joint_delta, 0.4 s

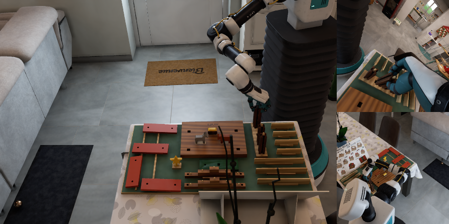R joints 1 60 101 94 -81 -66, 373 -392 191, 0 0 -100, 25 97 0, 20, tips 16 28 124, 24 63 125, 6 63 125, -10 42 56, -22 41 51. Torso joints 440. Base. Camera 1486 -908 1254, -75 8 -66, 18 98 -9

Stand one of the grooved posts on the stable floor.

R388656431674604361485t501517495i499493498m500491497r500500500l501499501 B500500500
